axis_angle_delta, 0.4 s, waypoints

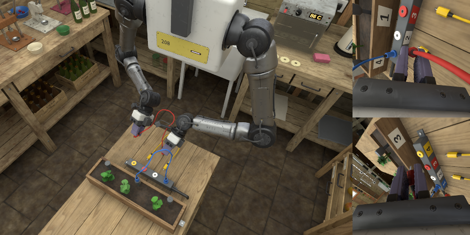R 269 -123 158, 67 -8 -74, -67 37 -64, 14. L 269 34 114, 63 -24 -74, -77 -9 -63, 14. Base. Camera 753 290 1085, -56 -25 -79, -45 89 4

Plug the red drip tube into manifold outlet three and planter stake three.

right position: 4.9 -3.1 1.5; rotation: 0.75 0.04 -0.66 34.3; gripper: 0.0
left position: 2.2 -3.1 0.2; rotation: -0.54 0.23 0.81 43.6; gripper: 0.0
base: 0.0 0.0 0.0
